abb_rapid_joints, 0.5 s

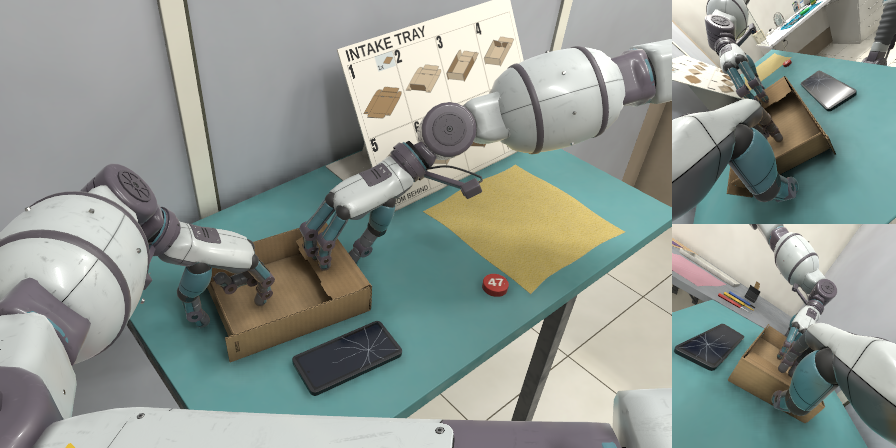R joints 92 45 -91 100 110 -23 -47, 690 0 51, 11 36 -93, 24 90 37, 35, tips 21 29 153, 30 83 155, 6 86 155. L joints 98 42 -92 77 121 -65 -82, 735 172 20, -1 -2 -100, 25 97 -2, 46, tips 19 -13 151, 21 -103 153, 8 -54 93. Torso joints 467. Base. Camera 164 458 710, 58 -50 -65, -66 -75 -1
T_ROB_R: MoveAbsJ [91.5,45.3,-90.6,99.8,110.3,-23.4,-47.1], vmax, fine, tool0;
T_ROB_R: g_MoveTo 35.1;
T_ROB_R: Set_thumb [21.2,28.8,153.2];
T_ROB_R: Set_index [29.7,83.0,155.1];
T_ROB_R: Set_middle [5.8,85.6,154.6];
T_ROB_L: MoveAbsJ [98.2,42.1,-92.4,77.1,120.5,-64.9,-82.3], vmax, fine, tool0;
T_ROB_L: g_MoveTo 45.5;
T_ROB_L: Set_thumb [19.4,-12.6,151.3];
T_ROB_L: Set_index [21.0,-102.8,152.7];
T_ROB_L: Set_middle [8.1,-54.3,93.4];
Set_torso [466.6];
Set_base [0.0,0.0,0.0];

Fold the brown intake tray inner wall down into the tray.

T_ROB_R: MoveAbsJ [101.6,41.7,-101.5,99.2,99.3,-26.5,-30.7], vmax, fine, tool0;
T_ROB_R: g_MoveTo 24.7;
T_ROB_R: Set_thumb [22.2,36.7,152.4];
T_ROB_R: Set_index [29.7,78.6,154.1];
T_ROB_R: Set_middle [5.8,83.7,154.0];
T_ROB_L: MoveAbsJ [98.3,41.7,-93.0,77.1,119.4,-64.4,-81.7], vmax, fine, tool0;
T_ROB_L: g_MoveTo 48.3;
T_ROB_L: Set_thumb [19.5,-12.7,151.3];
T_ROB_L: Set_index [20.5,-108.4,152.9];
T_ROB_L: Set_middle [8.1,-54.2,93.2];
Set_torso [465.6];
